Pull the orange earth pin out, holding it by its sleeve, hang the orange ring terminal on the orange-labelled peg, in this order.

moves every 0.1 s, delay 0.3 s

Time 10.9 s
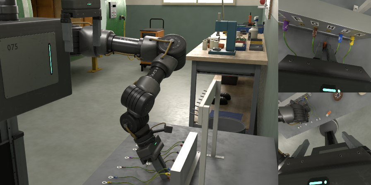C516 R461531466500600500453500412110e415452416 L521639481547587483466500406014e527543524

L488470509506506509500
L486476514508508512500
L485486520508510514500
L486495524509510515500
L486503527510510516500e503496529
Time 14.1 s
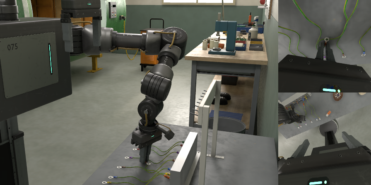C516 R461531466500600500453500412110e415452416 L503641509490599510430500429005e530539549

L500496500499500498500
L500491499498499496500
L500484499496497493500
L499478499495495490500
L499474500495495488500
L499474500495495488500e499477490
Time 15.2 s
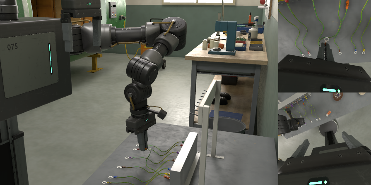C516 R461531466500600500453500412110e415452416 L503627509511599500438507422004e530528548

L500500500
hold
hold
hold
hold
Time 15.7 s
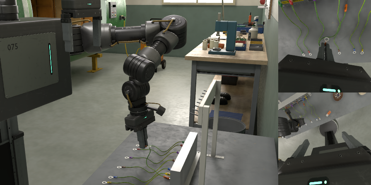C516 R461531466500600500453500412110e415452416 L503626508513599500438508422004e530528547

hold
hold
hold
hold
hold
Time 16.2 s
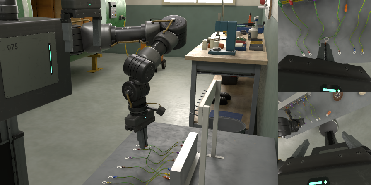C516 R461531466500600500453500412110e415452416 L503626508513599500438508422004e530528547

hold
hold
hold
hold
hold
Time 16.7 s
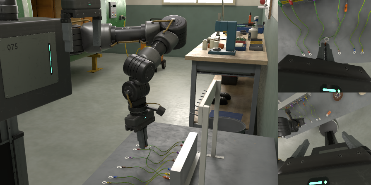C516 R461531466500600500453500412110e415452416 L503626508513599500438508422004e530528547

hold
L502495498499499498500
L504488495498498497500
L509478489496496493500
L512469484495494490500e495464481
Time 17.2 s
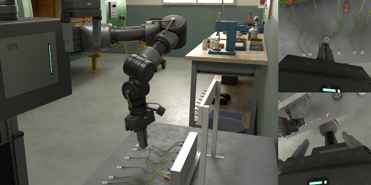C516 R461531466500600500453500412110e415452416 L503626508513599500438508422004e530528547

L515462480493493487500e490452473
L517459479492493486500e485451471
L518461478491493484500e483453468
L520464478490493484500e478455465
L522469479489494484500e475460464
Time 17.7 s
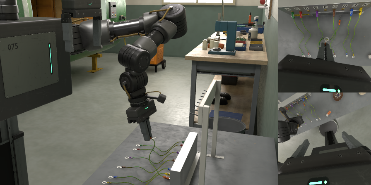C516 R461531466500600500453500412110e415452416 L508613502528596493446510416004e526510538

L523472479489495484500e476470465
L523473478489496483500
L523474478489496484500e475481462
L524475479489496485500e473481463
L524476480490496486500e477486470
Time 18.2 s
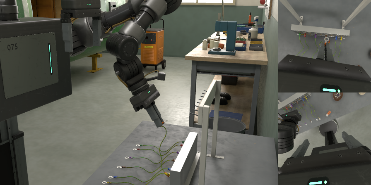C516 R461531466500600500453500412110e415452416 L519596491554582482458507409004e516493521

L522479483492497488500
L520483487494497491500
L515488491496498494500
L510493495498499496500
L504497498499500498500
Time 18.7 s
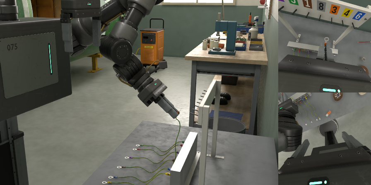C516 R461531466500600500453500412110e415452416 L530585481573563474465501406004e507487509

L501499499
hold
L500500500
hold
hold
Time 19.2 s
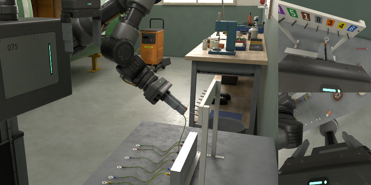C516 R461531466500600500453500412110e415452416 L534582479576559473466500406004e507487508

hold
hold
hold
hold
hold
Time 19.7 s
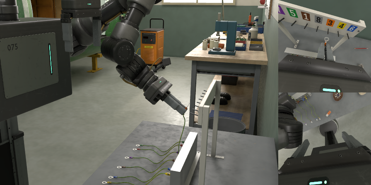C516 R461531466500600500453500412110e415452416 L534582479576559473466500406004e507487508

hold
L501499499
L503498499
L505497498
L507498497
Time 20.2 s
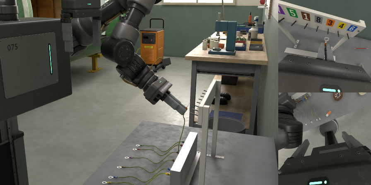C516 R461531466500600500453500412110e415452416 L534582479576559473466500406004e507487509

L508499497
L509501497
L508502497
L509502497
L509502497
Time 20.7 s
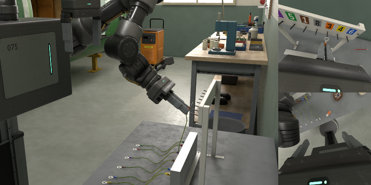C516 R461531466500600500453500412110e415452416 L537581478576559473466500406004e510487514

L510502497
L508502497
L505502498
L502501499
hold
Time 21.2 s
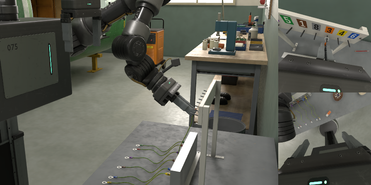C516 R461531466500600500453500412110e415452416 L542583477576559473466500406004e513490518

hold
hold
L500500500500500500514
hold
hold
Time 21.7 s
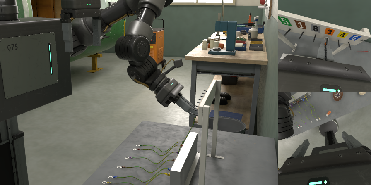C516 R461531466500600500453500412110e415452416 L543583476576559473466500406004e514490519

hold
L499499500
L497497501
L493494502500500501525
L488491504501500502500
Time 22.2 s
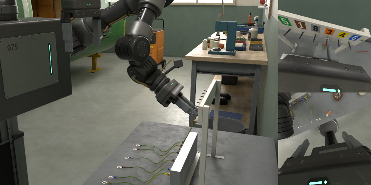C516 R461531466500600500453500412110e415452416 L543583476576559473466500406018e514490519

L484488506502500506540
L481485507503500509533
L480484508505500513540e492474531
L479484509506500516532
L479484507506500516519
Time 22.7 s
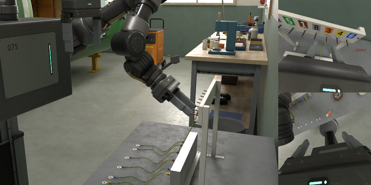C516 R461531466500600500453500412110e415452416 L538579478573563474466500406059e511484523

L481485506505500515500
L485488504504500512500
L490492503503500509500
L494496502502500505500
hold
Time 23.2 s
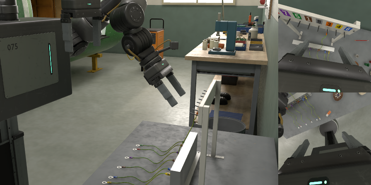C516 R461531466500600500453500412110e415452416 L528571482555581480466500406100e507474538

L499500500500500501500
hold
hold
hold
hold
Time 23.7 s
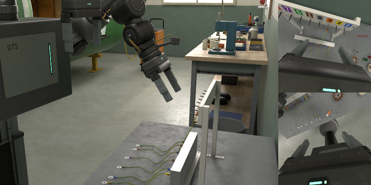C516 R461531466500600500453500412110e415452416 L526570482550585482466500406100e507473540

hold
hold
hold
hold
hold
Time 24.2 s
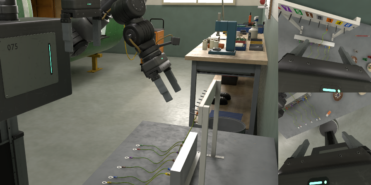C516 R461531466500600500453500412110e415452416 L526570482550585482466500406100e507473540

hold
hold
hold
hold
hold
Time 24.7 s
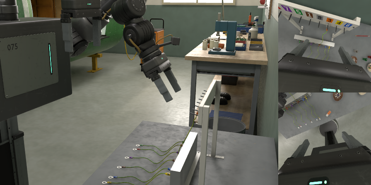C516 R461531466500600500453500412110e415452416 L526570482550585482466500406100e507473540

hold
hold
hold
hold
hold
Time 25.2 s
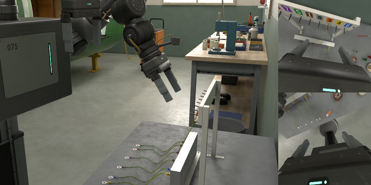C516 R461531466500600500453500412110e415452416 L526570482550585482466500406100e507473540

done
